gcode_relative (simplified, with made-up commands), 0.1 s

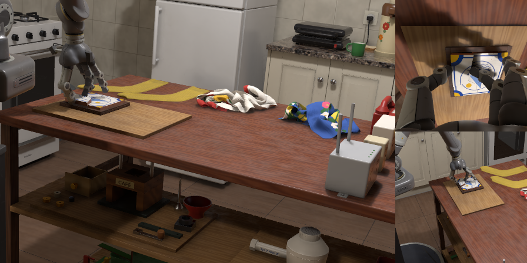R 521 -68 54, 11 -5 -99, 93 -33 12, 38, tips 0 -32 176, 30 99 175, 0 30 177, -30 99 175. Camera -1313 -793 560, 94 16 -30, 20 -98 8

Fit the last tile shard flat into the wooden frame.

G91 G1 X0.0 Y0.0 Z0.0 A0.0 B0.0 C0.0 S23.9
